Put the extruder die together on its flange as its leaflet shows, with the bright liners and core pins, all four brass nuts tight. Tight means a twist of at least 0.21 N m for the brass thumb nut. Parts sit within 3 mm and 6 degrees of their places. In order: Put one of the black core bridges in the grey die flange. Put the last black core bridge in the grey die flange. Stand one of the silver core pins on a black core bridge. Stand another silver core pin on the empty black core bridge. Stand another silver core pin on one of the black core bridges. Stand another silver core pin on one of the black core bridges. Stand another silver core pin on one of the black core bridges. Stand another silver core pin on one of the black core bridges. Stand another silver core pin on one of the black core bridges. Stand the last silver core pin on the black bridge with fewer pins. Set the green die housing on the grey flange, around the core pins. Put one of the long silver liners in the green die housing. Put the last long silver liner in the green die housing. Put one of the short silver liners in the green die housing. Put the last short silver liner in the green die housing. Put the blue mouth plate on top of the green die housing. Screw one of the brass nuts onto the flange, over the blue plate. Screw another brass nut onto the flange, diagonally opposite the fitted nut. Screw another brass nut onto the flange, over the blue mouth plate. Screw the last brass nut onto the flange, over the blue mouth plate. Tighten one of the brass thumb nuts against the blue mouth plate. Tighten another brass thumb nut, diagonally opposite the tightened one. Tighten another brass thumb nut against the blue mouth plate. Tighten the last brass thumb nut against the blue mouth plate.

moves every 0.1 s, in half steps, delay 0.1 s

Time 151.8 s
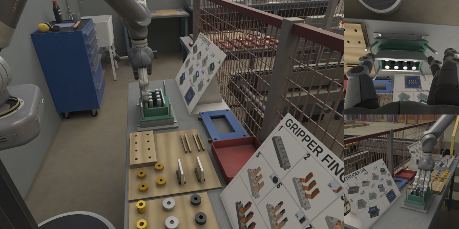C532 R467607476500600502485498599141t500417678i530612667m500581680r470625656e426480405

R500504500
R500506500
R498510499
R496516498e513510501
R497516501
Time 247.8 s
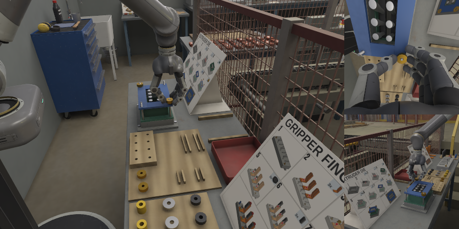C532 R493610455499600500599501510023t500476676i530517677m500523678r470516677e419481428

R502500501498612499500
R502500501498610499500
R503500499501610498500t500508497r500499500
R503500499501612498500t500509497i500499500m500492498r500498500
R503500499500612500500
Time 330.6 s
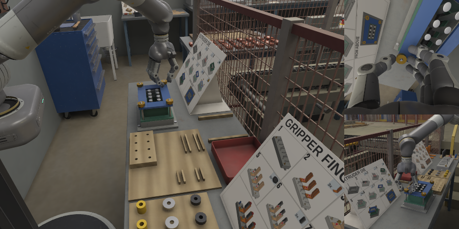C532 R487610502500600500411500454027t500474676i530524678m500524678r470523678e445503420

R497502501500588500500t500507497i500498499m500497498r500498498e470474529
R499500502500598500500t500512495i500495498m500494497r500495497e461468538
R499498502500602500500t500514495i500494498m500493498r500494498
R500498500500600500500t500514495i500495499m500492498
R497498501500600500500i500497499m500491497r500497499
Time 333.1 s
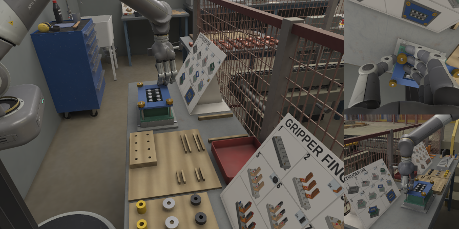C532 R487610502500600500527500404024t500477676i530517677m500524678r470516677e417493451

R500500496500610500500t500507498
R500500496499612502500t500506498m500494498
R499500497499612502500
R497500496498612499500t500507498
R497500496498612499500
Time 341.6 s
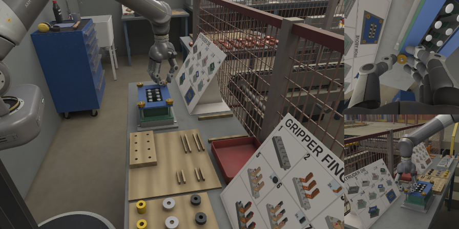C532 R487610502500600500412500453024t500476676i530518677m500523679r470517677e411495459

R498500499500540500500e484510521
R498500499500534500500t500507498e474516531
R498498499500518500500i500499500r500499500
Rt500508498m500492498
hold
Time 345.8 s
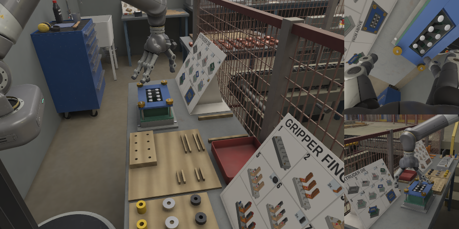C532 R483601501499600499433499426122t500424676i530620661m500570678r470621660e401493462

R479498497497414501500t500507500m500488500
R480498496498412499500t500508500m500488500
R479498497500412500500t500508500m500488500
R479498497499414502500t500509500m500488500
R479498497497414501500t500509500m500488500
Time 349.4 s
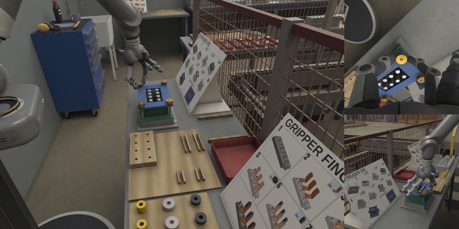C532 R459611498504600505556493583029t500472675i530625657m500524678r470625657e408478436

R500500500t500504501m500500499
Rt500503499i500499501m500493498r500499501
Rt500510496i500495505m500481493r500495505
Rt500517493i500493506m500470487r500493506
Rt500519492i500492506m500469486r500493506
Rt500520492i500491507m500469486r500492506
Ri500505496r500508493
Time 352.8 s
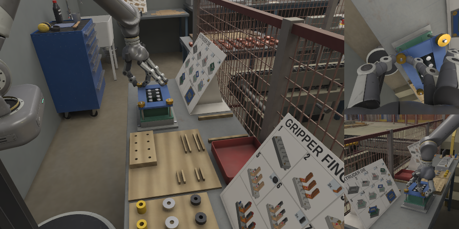C532 R459611498505600497590494457022t500475675i530616664m500520677r470626655e398480448

R499498502500580500500
R499498502500548500500
R500498500500516500500
R500498500
hold
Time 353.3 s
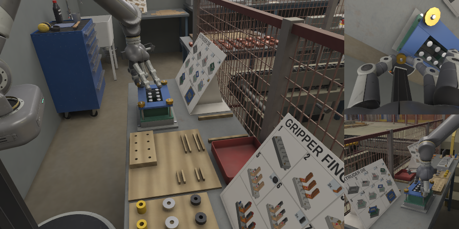C532 R459611498503600495561494421022t500475675i530616664m500521677r470626655e395482452

hold
R500498500500536500500
R500498500500574500500
R500498500500586500500
R500498500500580500500
R500498500500548500500
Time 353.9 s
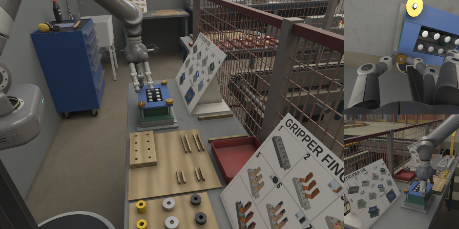C532 R459611498501600494521494403022t500475675i530616664m500521677r470626655e393484456

R500498500500516500500
hold
hold
R500498500500546500500
R500498500500586500500
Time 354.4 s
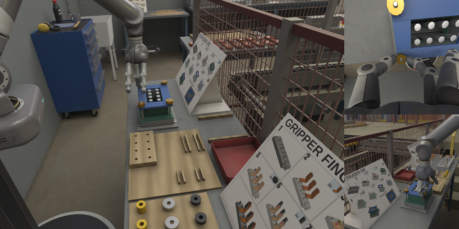C532 R459611498500600494500494400022t500476675i530616664m500520677r470626655e392485457

R500498500498562499500
R500498500500522500500
hold
hold
R500498500500546500500e486510517
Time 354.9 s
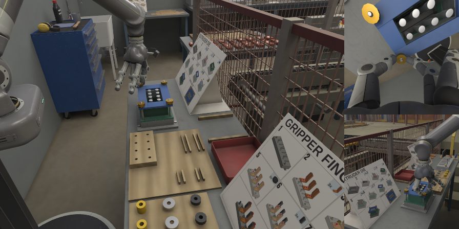C532 R459611498497600495459494409021t500476675i530616664m500520677r470626655e390486460

R500498500500586500500
R500498500498562499500
hold
R502498496500504500500i500504496
hold
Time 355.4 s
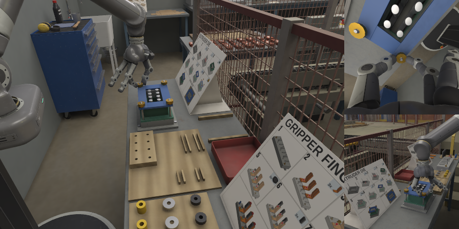C532 R459611499495600496426494433022t500475675i530616664m500520677r470626655e387489464

hold
Rt500510497i500503498m500484494
Rt500501500i500501499m500499500
Rt500498500i500501499m500501500
Rt500497500m500502500
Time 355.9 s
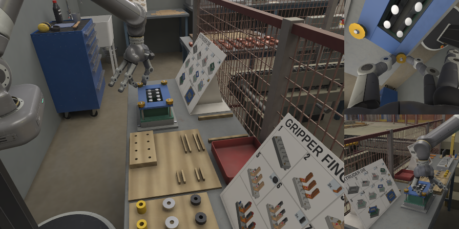C532 R459610498495600497426494433024t500474676i530616664m500522678r470626655e387489464

Rt500496499m500503499
Rt500495500i500502498m500506500
Ri500505496m500506500r500499501
Ri500507495
R500500500i500506495
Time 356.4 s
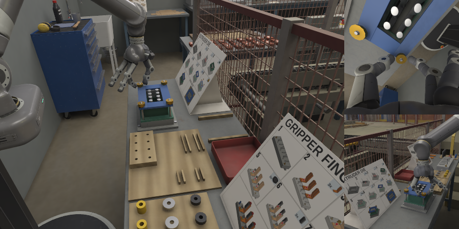C532 R459610498495600496426494433036t500469675i530620661m500528678r470626656e387489464

Rr500499501
hold
Ri500503497
hold
R500500500500492500500
R500498500500476500500
R500498500500450500500
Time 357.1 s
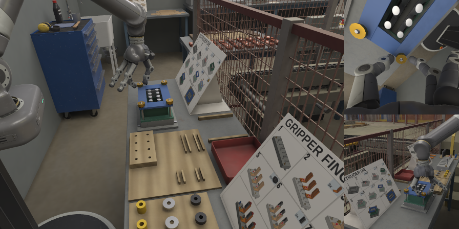C532 R459610498495600496429494430037t500469675i530622659m500529678r470625657e387489464

R501498498500420500500
R500500500500400500500
R500500500500396500500
R500498500500396500500
R498498499500396500500
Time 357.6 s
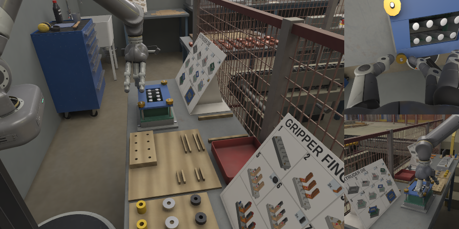C532 R459610498500600494505494400037t500469675i530622659m500529678r470625657e391485458

R498500499500396500500
R498500499500394500500
R500498500500394500500
R499500497500396500500
R500500500500396500500
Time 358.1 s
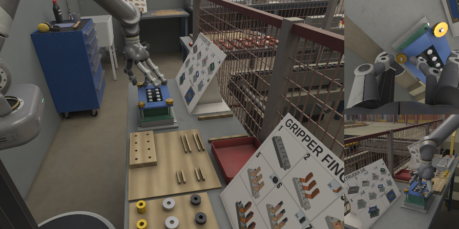C532 R459610498506600496587493452037t500469675i530622659m500529678r470625657e396481450

R500500500500396500500
R501498498500398500500
R501498498500400500500
R501500498499400502500
R499500497499400502500
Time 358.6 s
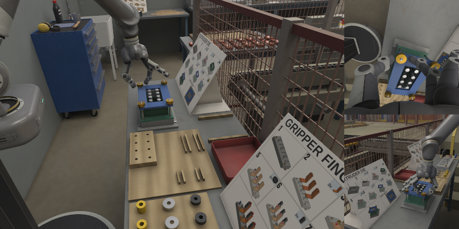C532 R459610498506600502588493547037t500469675i530622659m500529678r470625657e402478442

R500500500502416501500
R500500500502456501500
hold
hold
hold
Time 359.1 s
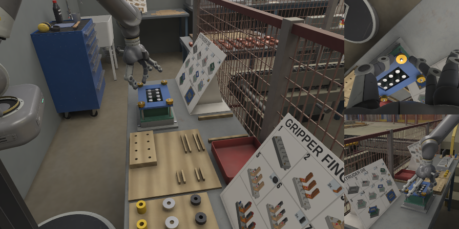C532 R459610498504600505556494583037t500469675i530622659m500529678r470625657e407478437

R501500498t500504500i500503497m500496500
R501502498
Rt500504500m500496500
Rt500504500i500503497m500496500
R500500500t500504500m500496500
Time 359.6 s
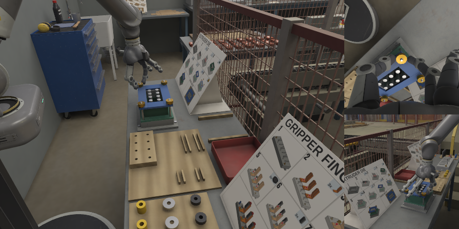C532 R459611498504600505556494583030t500472675i530622660m500525678r470625657e408478437

Rt500504500m500496500
Rt500502500m500496499
Rt500510497i500501499m500484495r500495505
Rt500517493i500497503m500473488r500493506
Rt500520492i500493505m500470486r500493506
Rt500521492i500492506m500470486r500490508
Ri500492506r500494505
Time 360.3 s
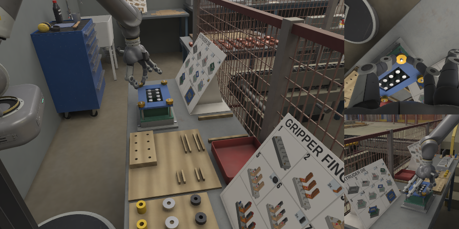C532 R459611498503600505556494582022t500475675i530617664m500521677r470617664e408478437

Ri500508494r500505496
Ri500508494r500504497
Ri500505496r500506496
Ri500504496r500505496
Ri500504496r500504496
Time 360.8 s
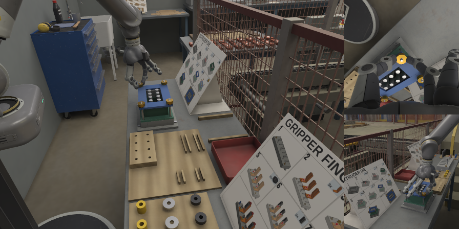C532 R459611498503600505556494582022t500476675i530619662m500521677r470617664e408478437

Ri500507494r500504496
Ri500506495r500504496
hold
hold
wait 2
R500500500500542500500
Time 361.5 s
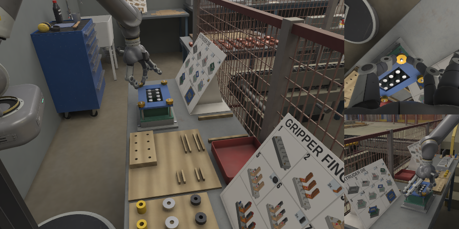C532 R459611498504600505556494582022t500476675i530627655m500521677r470617663e408478437

R500500500500582500500
R499498502500564500500
R500500500500526500500
hold
hold
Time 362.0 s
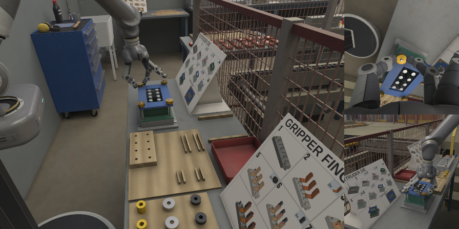C532 R459611498505600503585494553021t500476675i530627655m500521677r470617663e404478440

R500500500500544500500
R500500500500584500500
R500500500500566500500
hold
R502500501500506500500
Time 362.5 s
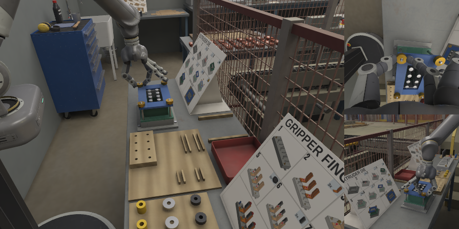C532 R459611498506600501599494516022t500476675i530627655m500521677r470617663e401479443

hold
hold
Rt500511496m500483493r500503498
Rt500501500m500498500r500501500
Rt500499500m500501500
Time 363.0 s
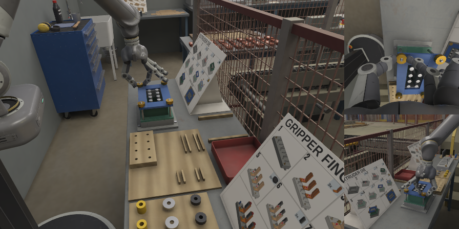C532 R459611498506600501599494515023t500475675i530627655m500522677r470618663e401479444

R500500500t500498500m500502500r500499501
R500500500t500497500m500503500
Rt500495500m500505500r500502499
Rt500495500i500499501m500505500r500504496
Rt500497500r500506495
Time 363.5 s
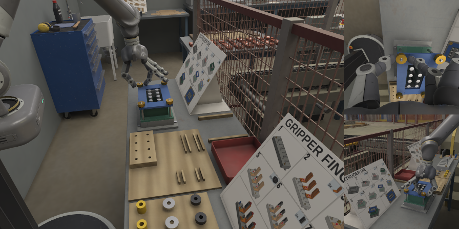C532 R459611498506600501599494513033t500470676i530627655m500527678r470618663e401479444

Ri500499501r500505496
Ri500499501
Rr500504497
hold
hold
R501476498
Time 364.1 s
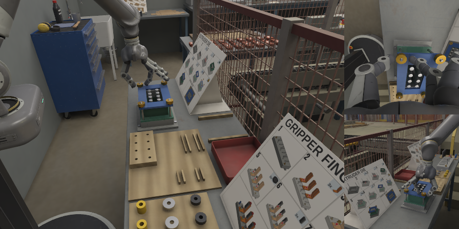C532 R459611498506600501599494513037t500468676i530625657m500529678r470623658e401479444

R503456495500496500500
R509460487500476500500
R517478477500454500500
R525492471500434500500
R528498465500420500500
